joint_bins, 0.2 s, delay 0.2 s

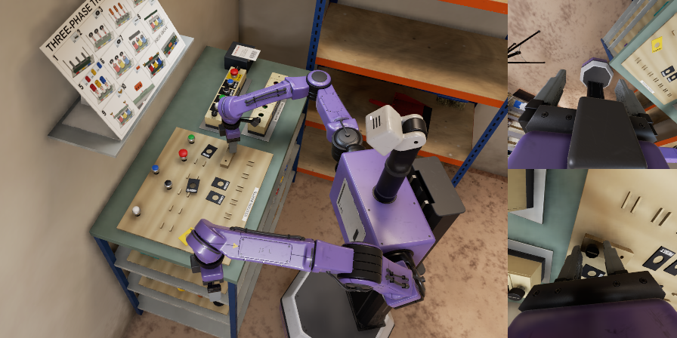R joints 81 92 98 107 -55 -108 47, 422 -479 50, 0 0 -100, -4 100 0, 40. L joints 148 5 24 61 20 -111 55, 564 160 320, 0 0 -100, 0 -100 0, 94. Torso joints 726. Base. Camera 568 611 1397, -13 -58 -81, -98 18 3

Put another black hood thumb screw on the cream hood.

128 128 128 128 128 128 128 33 128 128 128 128 128 128 128 255 128 128 128 128
